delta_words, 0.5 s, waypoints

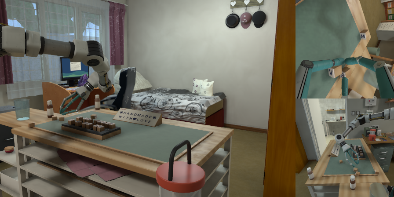R -507 331 1423, -71 68 -19, -70 -63 33, 25, tips 0 -7 199, 5 3 199, -38 22 199. Base. Camera 398, 0 17 99, 100 0 0

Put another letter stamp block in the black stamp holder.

R left 2 down 30 away 17 ccw 1 close 1t500500501i499500500m500500500 B500500500
